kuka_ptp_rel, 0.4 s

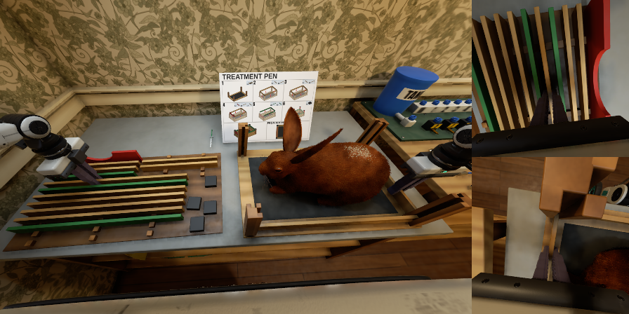R joints 110 81 -134 80 97 -67 -4, 387 -586 834, 0 0 -100, 0 100 0, 9. L joints 88 65 -108 73 95 -71 -81, 482 497 833, 0 0 -100, 100 3 0, 9. Torso joints 376. Base. Head -3 50. Camera 147 -4 1340, 64 -3 -77, -5 -100 0

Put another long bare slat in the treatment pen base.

R: PTP_REL {A1 -1.14, A2 -0.68, A3 -0.22, A4 -0.67, A5 0.69, A6 1.19, A7 -0.23}
R: GRIP(26.1)
L: PTP_REL {A1 0.02, A2 -0.08, A3 0.00, A4 -0.04, A5 -0.01, A6 -0.06, A7 0.05}
L: GRIP(0.1)
